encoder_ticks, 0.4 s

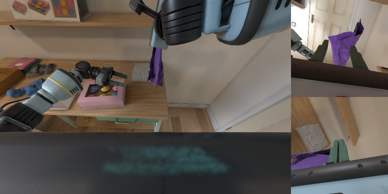R joints 137 24 -109 119 47 -69 -154, 506 -32 447, 92 18 -34, 37 -20 91, 2. L joints 62 40 -56 78 139 -71 -83, 484 120 213, -16 -97 -20, 99 -16 0, 55. Torso joints 516. Base. Head 0 52. Camera 88 0 574, 62 0 -79, 0 -100 0
3602,2326,812,3399,2582,1263,291,2,2757,2506,1408,2935,3632,1239,1103,55,516,0,0,2048,2048,2640

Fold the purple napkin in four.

3602,2326,812,3398,2583,1263,291,5,2756,2506,1407,2935,3633,1239,1103,55,516,0,0,2048,2047,2640
